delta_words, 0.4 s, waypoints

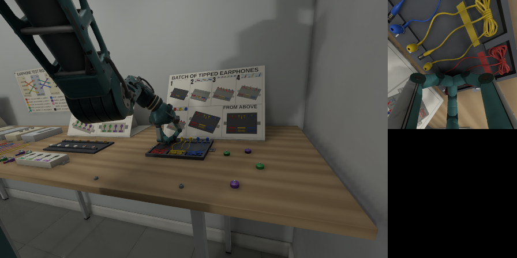R -124 243 640, 5 98 17, -98 9 -19, 0, tips 0 -6 136, 6 3 137, -6 3 137. Base. Camera 255, -3 30 95, 100 10 0

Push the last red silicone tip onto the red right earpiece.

R right 1 up 4 away 1 tipaway 0 open 8t500514488i482490483m518490483 B500500500
